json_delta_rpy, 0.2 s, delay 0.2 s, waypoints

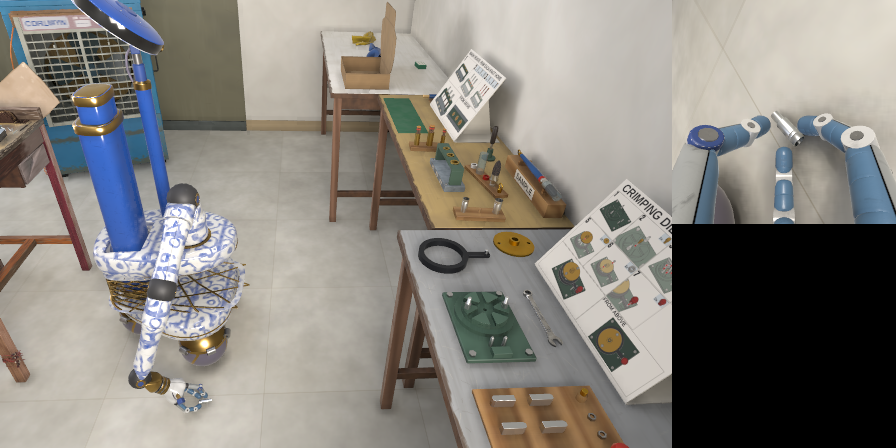R 115 -384 31, 69 14 -71, -69 -15 -71, 31, tips 0 -24 147, 20 12 146, -20 12 146. Base. Camera 520 -1442 1572, 6 82 -57, 100 -4 4

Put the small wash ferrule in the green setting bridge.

{"arm": {"position": {"x": 4.4, "y": 4.4, "z": -14.0}, "rotation": {"roll": -0.2, "pitch": 0.1, "yaw": -0.6}, "index": {"index_x": 0.1, "index_y": 0.1, "index_z": 0.1}, "middle": {"middle_x": -0.4, "middle_y": 0.1, "middle_z": 0.1}}, "base": {"forward": 0.2, "left": 0.2, "turn_left": 0.0}}
